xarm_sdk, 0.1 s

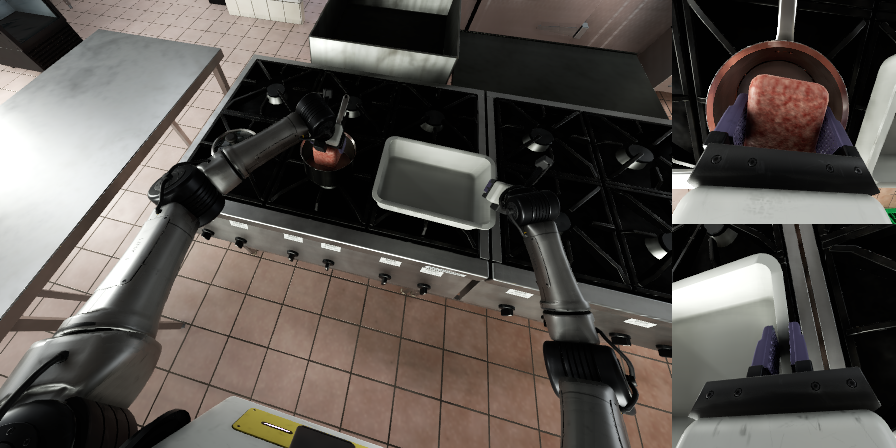R 705 -343 136, 77 5 -64, -3 -99 -11, 16. L 716 170 171, 44 -4 -90, -9 -100 0, 76. Base. Camera 218 15 697, 40 11 -91, 26 -97 0
right.set_servo_cartesian([705.1, -343.3, 136.4, -170.6, -49.5, -8.8])
right.set_gripper_position(143)
left.set_servo_cartesian([715.6, 170.1, 170.6, -179.9, -26.0, -5.1])
left.set_gripper_position(689)
base.move(0.0, 0.0, 0.0)

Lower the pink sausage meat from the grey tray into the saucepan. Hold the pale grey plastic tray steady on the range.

right.set_servo_cartesian([705.6, -343.2, 136.4, -171.0, -49.6, -8.5])
right.set_gripper_position(118)
left.set_servo_cartesian([715.3, 171.0, 142.6, -179.9, -26.0, -5.1])
left.set_gripper_position(665)
